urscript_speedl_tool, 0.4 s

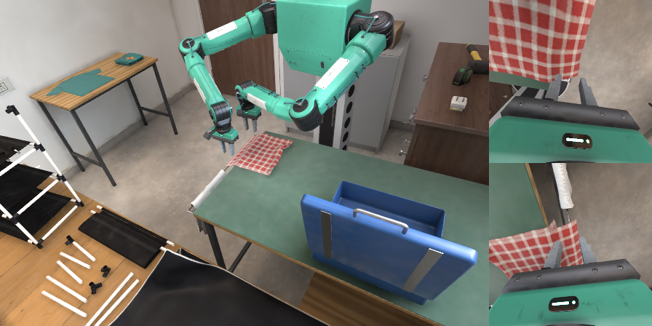R -168 819 1040, 0 100 0, -85 0 52, 36. L -62 823 1214, 2 100 -1, -85 2 52, 36. Base. Camera 1610, -7 65 76, 99 11 0

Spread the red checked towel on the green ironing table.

speedl(in_tool([-0.001, 0.008, 0.013, 0.00, 0.00, 0.00]), a=5) # right
rq_move(172) # right
speedl(in_tool([0.000, 0.007, 0.013, 0.00, 0.00, 0.00]), a=5) # left
rq_move(172) # left
set_base([0.000, 0.000, 0.000])
